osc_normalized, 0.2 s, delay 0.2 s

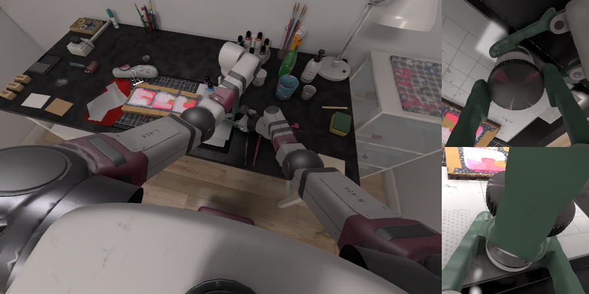R 554 98 26, 37 87 -33, 92 -39 -1, 54. L 554 95 86, 0 0 -100, -61 -79 0, 60. Camera 110 15 622, 42 11 -90, 25 -97 0

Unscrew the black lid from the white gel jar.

[0.006, -0.035, 0.062, -0.001, 0.000, -0.014, 0.18, 0.000, 0.072, 0.018, -0.001, -0.004, -0.172, 0.08]
